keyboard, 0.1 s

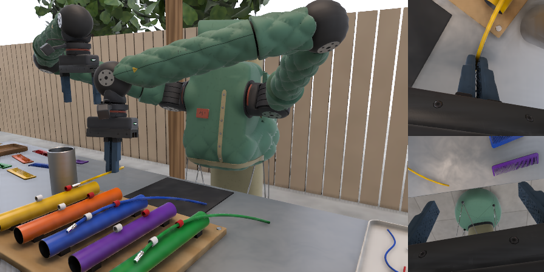R -346 74 885, 0 100 0, -88 0 47, 110. L -220 224 716, -3 99 -15, -98 0 18, 4. Camera 1127, 0 20 98, 100 0 0

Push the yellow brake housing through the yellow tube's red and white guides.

L> a1 s2 x4
